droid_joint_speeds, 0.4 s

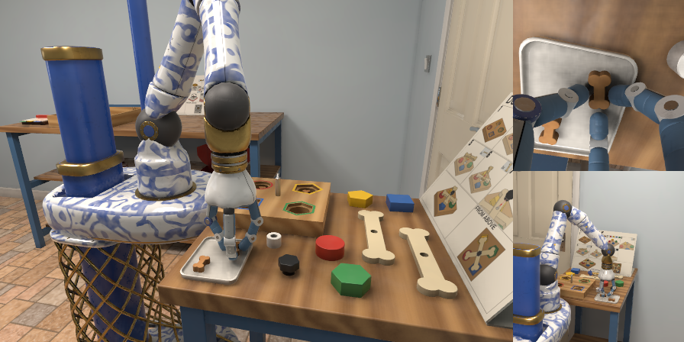R joints -5 25 -53 125 29 44 -51, 334 -233 22, -1 1 -100, 96 -28 -1, 22, tips 0 -19 147, 16 10 146, -17 10 147. Torso joints 510. Base. Camera 524 -727 336, -26 91 -31, 96 27 -2

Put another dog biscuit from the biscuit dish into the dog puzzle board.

[0.01, 0.01, 0.01, 0.00, 0.01, 0.00, -0.01, 0.89, 0.000, 0.012, 0.000, -0.006, -0.004, 0.001, 0.009, -0.005, 0.000, 0.000, 0.000, 0.000, 0.000]
